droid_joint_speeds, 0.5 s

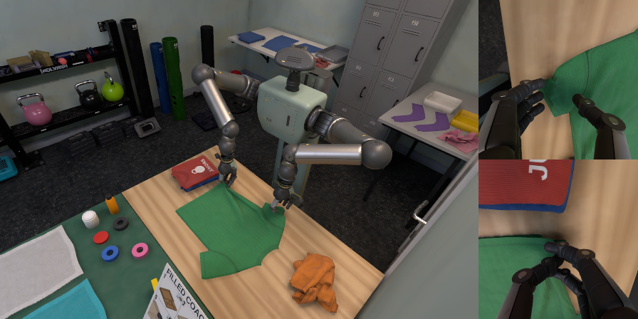R joints 121 10 -125 113 -52 18 13, 451 -36 839, -1 0 -100, -100 7 1, 0, tips 0 0 141, 23 -11 139, 0 13 149, -23 -10 140. L joints 123 54 -124 132 -72 10 -19, 401 256 860, -1 -1 -100, 100 -6 -1, 46, tips 0 32 145, 23 -29 147, 0 -31 147, -23 -29 147. Torso joints 625. Base. Camera 1107 645 1824, -55 -51 -66, -70 72 3

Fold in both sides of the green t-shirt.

[0.00, 0.00, 0.00, 0.00, 0.00, 0.00, 0.00, 1.00, 0.000, 0.000, 0.000, 0.000, 0.000, 0.000, 0.000, 0.000, 0.000, 0.000, 0.000, 0.000, -0.06, -0.03, -0.01, 0.00, 0.04, -0.06, 0.03, 0.55, 0.000, 0.000, 0.000, 0.000, 0.000, 0.000, 0.000, 0.000, 0.000, 0.000, 0.000, 0.000, 0.000, 0.000, 0.000, 0.000]
